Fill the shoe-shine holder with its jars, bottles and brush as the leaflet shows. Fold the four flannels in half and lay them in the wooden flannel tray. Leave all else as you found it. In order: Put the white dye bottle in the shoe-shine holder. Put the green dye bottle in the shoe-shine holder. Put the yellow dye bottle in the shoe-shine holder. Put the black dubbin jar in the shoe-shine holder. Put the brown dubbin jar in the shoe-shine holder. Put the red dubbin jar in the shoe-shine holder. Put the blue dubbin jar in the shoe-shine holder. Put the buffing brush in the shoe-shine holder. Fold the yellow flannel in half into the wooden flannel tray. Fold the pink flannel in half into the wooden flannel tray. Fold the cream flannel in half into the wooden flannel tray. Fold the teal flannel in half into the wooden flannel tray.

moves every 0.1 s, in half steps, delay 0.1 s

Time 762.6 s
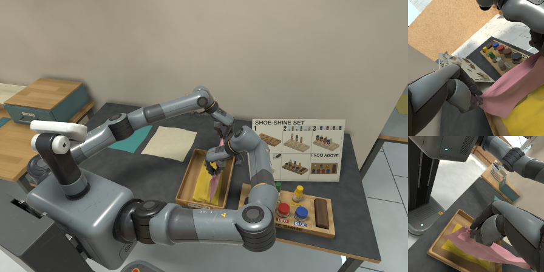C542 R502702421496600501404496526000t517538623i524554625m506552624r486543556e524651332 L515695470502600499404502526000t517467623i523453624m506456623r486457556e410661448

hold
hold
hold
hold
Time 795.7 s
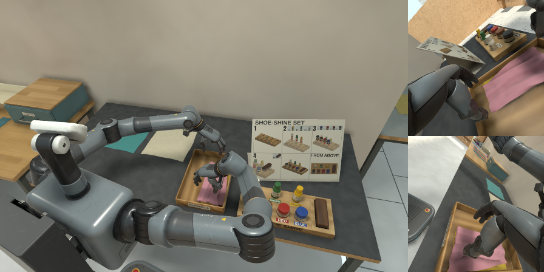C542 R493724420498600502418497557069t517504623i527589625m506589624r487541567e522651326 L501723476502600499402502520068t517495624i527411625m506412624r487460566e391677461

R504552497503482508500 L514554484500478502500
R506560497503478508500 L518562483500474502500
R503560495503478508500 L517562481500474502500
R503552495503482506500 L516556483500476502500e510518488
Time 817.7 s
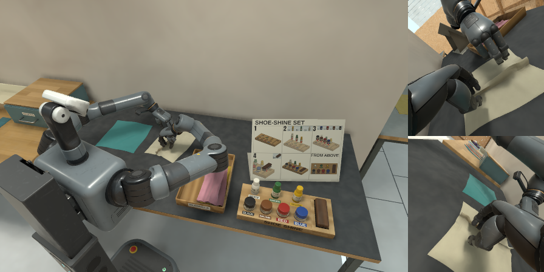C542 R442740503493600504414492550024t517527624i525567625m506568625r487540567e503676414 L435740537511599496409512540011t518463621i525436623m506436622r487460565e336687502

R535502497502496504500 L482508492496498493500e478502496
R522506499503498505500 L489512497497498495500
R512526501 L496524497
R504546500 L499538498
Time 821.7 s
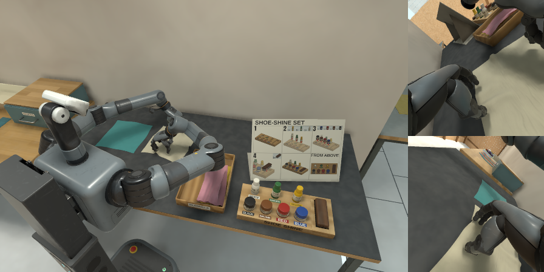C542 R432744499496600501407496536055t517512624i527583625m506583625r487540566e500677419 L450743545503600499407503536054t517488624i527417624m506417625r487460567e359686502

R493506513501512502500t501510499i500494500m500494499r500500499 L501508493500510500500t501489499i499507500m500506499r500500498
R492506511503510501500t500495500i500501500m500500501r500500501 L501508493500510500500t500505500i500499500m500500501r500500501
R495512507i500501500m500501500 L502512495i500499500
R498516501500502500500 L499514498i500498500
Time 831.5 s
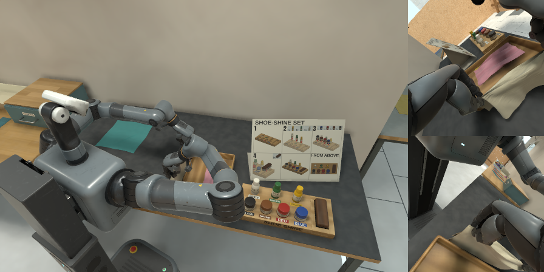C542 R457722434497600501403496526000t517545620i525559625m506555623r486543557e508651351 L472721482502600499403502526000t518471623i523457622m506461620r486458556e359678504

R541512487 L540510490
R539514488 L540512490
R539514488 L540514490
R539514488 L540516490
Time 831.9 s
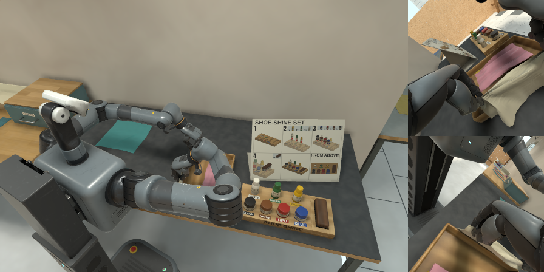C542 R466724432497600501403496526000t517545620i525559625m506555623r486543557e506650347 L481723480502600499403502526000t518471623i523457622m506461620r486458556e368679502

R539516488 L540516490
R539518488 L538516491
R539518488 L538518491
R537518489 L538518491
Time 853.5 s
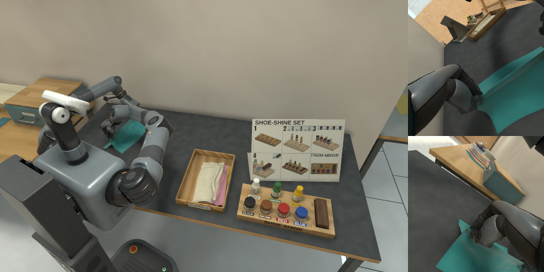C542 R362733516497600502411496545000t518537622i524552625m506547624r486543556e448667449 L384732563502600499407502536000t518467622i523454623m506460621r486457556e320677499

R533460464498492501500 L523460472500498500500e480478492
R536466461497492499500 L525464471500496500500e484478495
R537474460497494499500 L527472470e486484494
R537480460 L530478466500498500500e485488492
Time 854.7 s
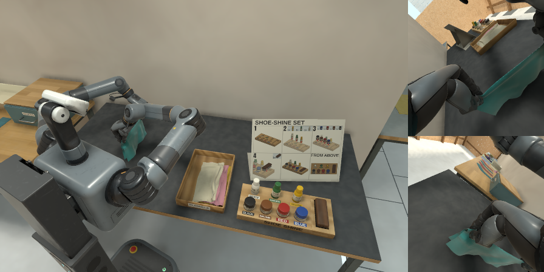C542 R388718490497600502406496535000t518537623i524552625m506547624r486543556e481649436 L405717540502600499405502530000t518467622i523454624m506460621r486457556e312669496

R544498451498496501500 L538498457501498497500
R543500452498496501500 L538498457502498499500
R543502452 L537500455500498500500e509494504
R542502451499498498500 L539500454500498500500
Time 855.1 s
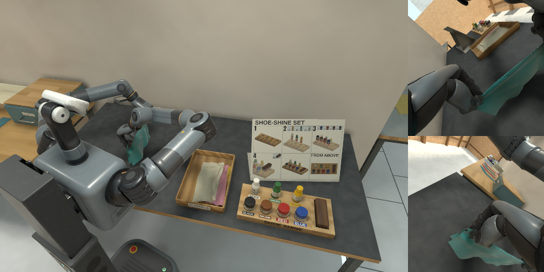C542 R397717480496600502405496532000t518537623i524552625m506547624r486543556e491648427 L413716530502600499404502529000t518467622i523454624m506460621r486457556e312669496

R543502450499498498500 L540500456
R543502450 L539500454500498500500
R543502452497498499500 L539500454
R543502452498496501500 L542500455
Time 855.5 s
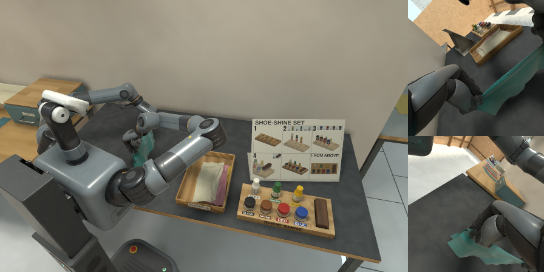C542 R406717470497600502405496531000t518537623i524552625m506547624r486543556e499647417 L422717520502600499404502527000t518467622i523454624m506460621r486457556e315669498

R542502451 L542500455502498499500
R542502451499498498500 L542500455
R543502452499498498500 L542500455500498500500e526502511
R544500454497498499500 L543500457e529502512
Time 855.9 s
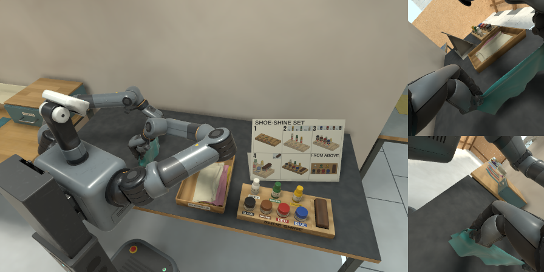C542 R415717460497600502404496529000t518537623i524552625m506547624r486543556e506648404 L431717510502600499404502526000t518467622i523454624m506460621r486457556e319670500

R545500456498498501500 L544500459e533506512
R545502456 L544500459e538508512
R546504455497498499500 L545502458e535508511
R546502455 L545502458
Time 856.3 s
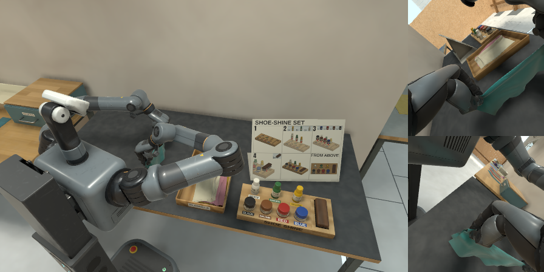C542 R425717451496600502404496527000t518537623i524552625m506546624r486543556e511649389 L440717501502600499403502526000t518467622i523454624m506460621r486457556e326671502

R547504457t503530486 L546502459
R548506459500498500500 L547504461
R546504462 L545504465502498499500
R539504468 L540506469
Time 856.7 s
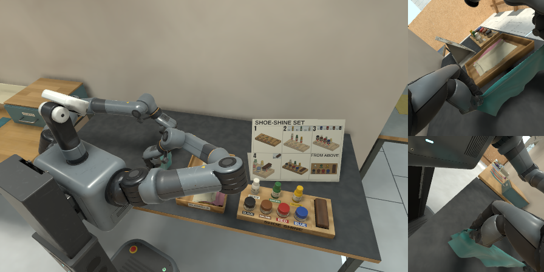C542 R435718442496600502404496526000t518537623i524552625m506546624r486543556e512650373 L450717492502600499403502526000t518467622i523454624m506460621r486457556e336673504

R532504474 L531504477
R522502482 L521502484
R510502490 L511502494
hold
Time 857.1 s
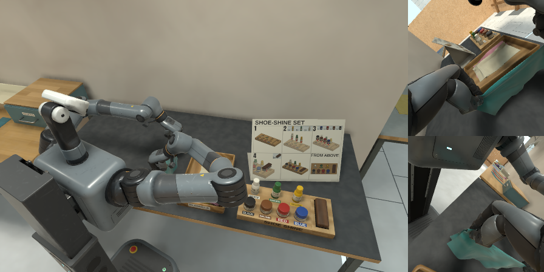C542 R441718437496600502404496526000t518537623i524552625m506546624r486543556e510649362 L456718487502600499403503525000t518467622i523454624m506460621r486457556e343675505

hold
R500500500
hold
L501500502
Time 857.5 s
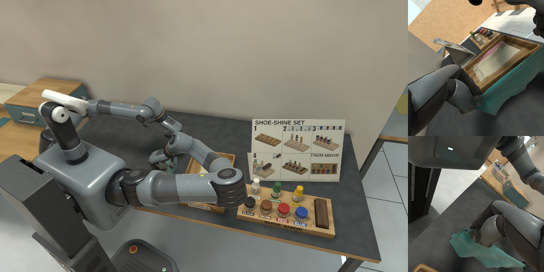C542 R441718437496600501403496526000t518537623i524552625m506546624r486543556e510649361 L456718487503600499403503525000t518467622i523454624m506460621r486457556e343675505

hold
hold
hold
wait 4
R510502497 L509502500
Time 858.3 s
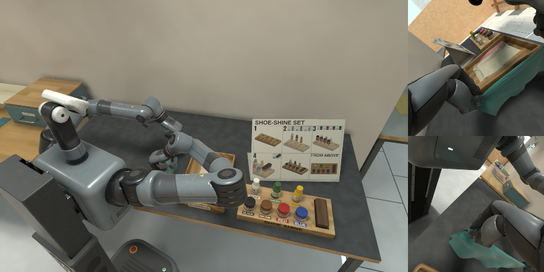C542 R441718437496600501403496526000t518537623i524552625m506546624r486543556e510649361 L457718487503600499403503525000t518467622i523454624m506460621r486457556e343675505

R520502494 L521502498
R529502491 L531502495
R536502490 L539502493
R538504491 L541504492
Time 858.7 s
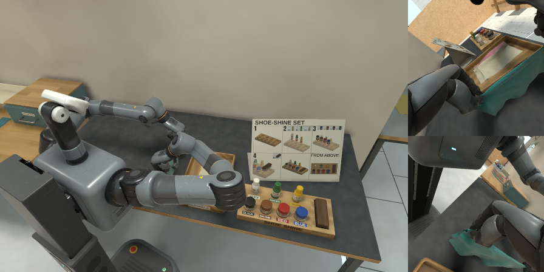C542 R445719436497600501403496526000t518537623i524552625m506546624r486543556e509649358 L460718486503600499403503525000t518467622i523454624m506460621r486457556e347676505

R538506491 L539506493
R540508490 L539508493e539496497
R542508489 L541508492e543498495
R542510489 L541510492
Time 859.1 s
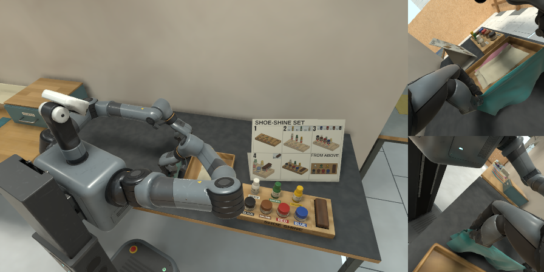C542 R453720434496600502403496526000t518537623i524552625m506546624r486543556e507649352 L469719483502600499403503525000t518467622i523454624m506460621r486457556e356676504

R542510489 L541510492
R542512489497500499500 L539512493
R542512489 L539512493
R540514490 L539514493
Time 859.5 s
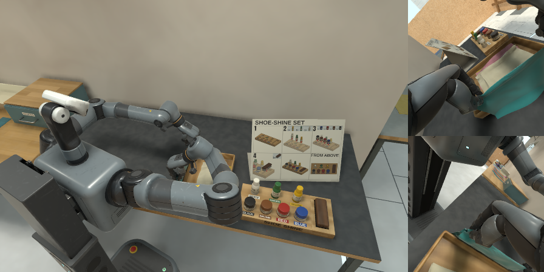C542 R461722431496600501403496526000t518537623i524552625m506546624r486543556e505648348 L478721481502600499403502525000t518467622i523454624m506460621r486457556e365677503

R539516488500500500500 L539514493
R539516488 L539514493
R542516489 L539516493
R542516489 L537518494
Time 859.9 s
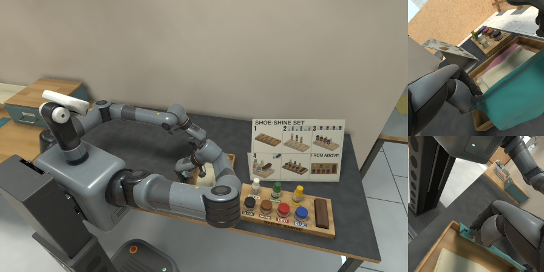C542 R470725429496600501403496525000t519537623i524552625m506546624r486543556e504648345 L486724479502600499403502525000t518467622i523454624m506460621r486457556e373679500

R540516490 L537518494
R539518488 L539518493
R539520488 L538518491
R539520488 L536518492
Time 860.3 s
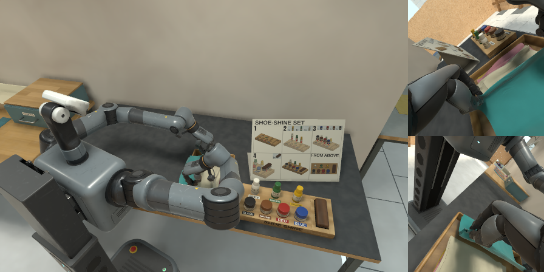C542 R478728427496600501403496525000t519537623i524552625m506546624r486543556e503648344 L494727477502600499403502525000t518467622i523454624m506460621r486457556e381680496

R540520490 L537520494
R538520491 L536520495e535500477
R537522489 L536522495e534500475
R537522489 L535522493
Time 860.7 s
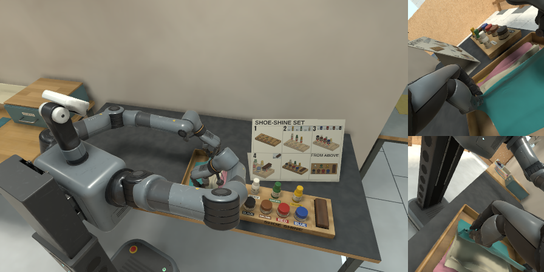C542 R486732425496600501403496525000t519537623i524552625m506546624r486543556e504649344 L502731474502600499403502525000t518467622i523454624m506460621r486457556e389681491

R537524489 L535524493
R536526490 L533524494
R534526491 L533524494
R531526490 L529524496
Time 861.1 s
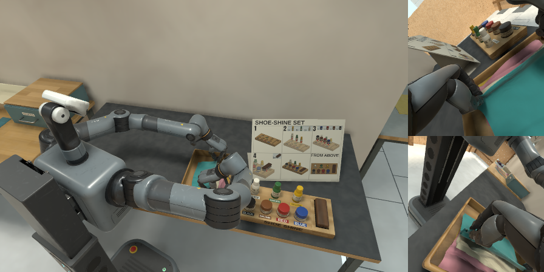C542 R493737423496600501403496525000t519537623i524552625m506546624r486543556e505650345 L510736472502600499403502525000t518467622i523454624m506460621r486457556e397682484

R528524492 L525522496
R521518493 L519518497
R515514494 L515512499
R509510495 L507506501
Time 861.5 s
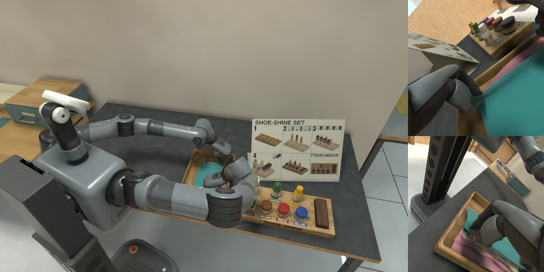C542 R499741421496600501403496525000t519537623i524552625m506546624r486543556e506651346 L515741471502600499403502525000t518467622i523454624m506460621r486457556e403684477

hold
R502502499 L499500503
hold
Rm500486491 Lt502475490m500507494
R504502498t501522491i499487494m500494494r500499502 Lt501481494i499507496m500500498r500501502
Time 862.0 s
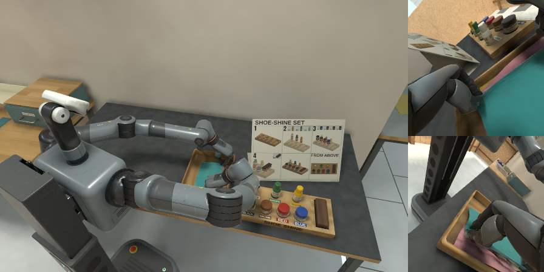C542 R500742421496600501403496525000t519537623i524552625m506546624r486543556e506652347 L516742471502600499403502525000t518467622i523454624m506460621r486457556e404684476

R505500497t499505498i500502499m500508499r500499505 L499498503t499494499i501491502m500486502r500501505
R510500497t498493501i501512500m500516501r500497507 Lt498504501i502484501m500481502r500503508
R512500496t498500501i500504499m500508501r500498507 L497498504t498499501i501491500m500486503r500501506
R510500497t499493502i501508499m500510501r500500506 L498498501t498506502i501489499m500487502r500501505
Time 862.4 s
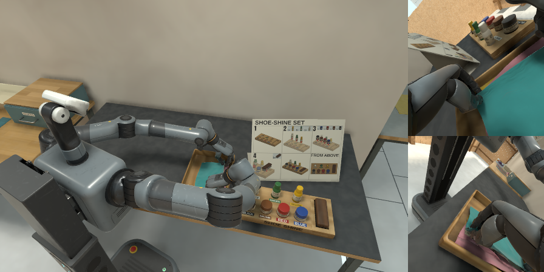C542 R501742421496600501403496525004t517536622i524558625m506556624r487540562e506652347 L516742471502600500403502525005t518466622i524443625m506445623r487459562e404684476

R508498498t500497501i500503500m500504501r500500504 L499496498t499502501i500496500m500494502r500500503
R506492499t500491500i501508500m500509500 L502492499t500507500i501493500m500492500
R504486500t500498500i500501500m500501500 L504486498t500502500i500498501m500496501
R504478500t500494500i501506500m500505500 L504478498t500506500i501494500m500491500
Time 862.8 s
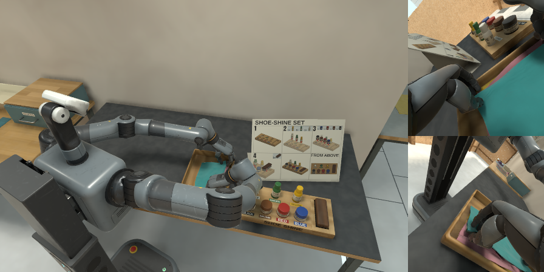C542 R503741420497600501403496526018t517530624i525564625m506564625r487540567e506651346 L516740471502600500403502525018t517470623i525436624m506438624r487459566e403684476

R502470499t500498500i500501500m500501500 L502470499t500502500i500498500m500495501
R496458502t500493500i501507500m500507500 L492460502t500507500i501494500m500493500
R490448503t500498500i500501500m500501500 L482448505t500502500i500498500m500499500
R484442504t500494500i501506500m500506500 L465440507t500507500i501493500m500495500e465472546
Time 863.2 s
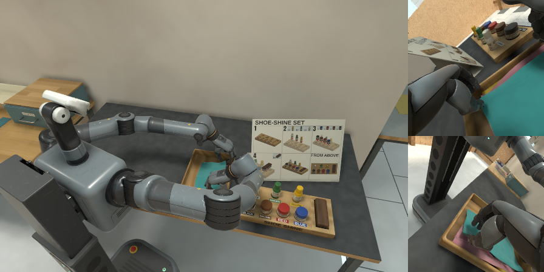C542 R503734420497600501403496526027t517525624i525568625m506568625r487540567e504650344 L516733471502600500403502525029t517475623i526431625m506430625r487459566e403681478

R482438505t500498500i500501500m500502500 L447438508t500502500i500498500m500499500e453472557
R482442505t500493500i501507500m500507500 L434442508t500507500i501493500m500494500e441478559
R486448503t500499500i500501500m500501500 L428448509t500502500i500499500m500499500e436482554
R489462501t500494500i501506500m500506500 L431462507t500507500i501494500m500493500
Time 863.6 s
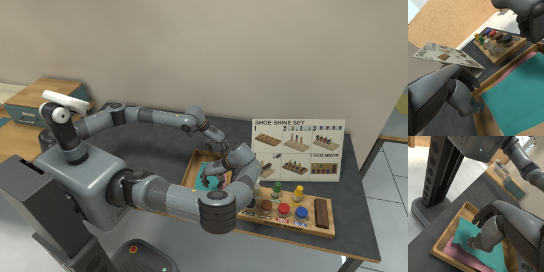C542 R499721421497600501403497525036t517521624i526573625m506573625r487540567e501647341 L505720473503600500403503525038t516480623i526425625m506426625r487459566e393676489

R492474502t500493500i501506500m500506500 L439474505t500506500
R496486502 L463488504
Rt500496500 Li500498500
hold
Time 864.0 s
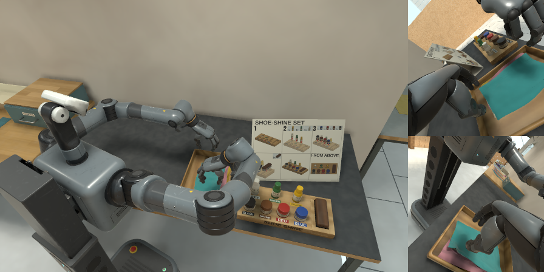C542 R498716422497600501403497525049t517514624i526579625m506579625r487540567e500646339 L494715474503600500403503525049t516486623i526421625m506420625r487459566e382674497

L502500499
hold
hold
R499494498t500499500i500502500m500502500 L478496501t500501500i500498500m500499500
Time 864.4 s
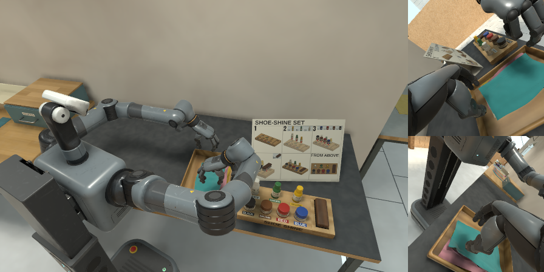C542 R498716422497600501403496525050t517514624i527580625m506580625r487540567e500646340 L494715474503600500403503525050t516487623i527420625m506420625r487459566e382674497

R500488496t500498500 L457492500t500502500i500497500m500498500
R499482494t500497500i500503500m500503500 L436488503500498500500t500503500i500497500m500497500
R501480493501502502500 L422484503499496498500
R501478493t500496500i500504500m500504500 L416484504t500503500i500497500m500497500
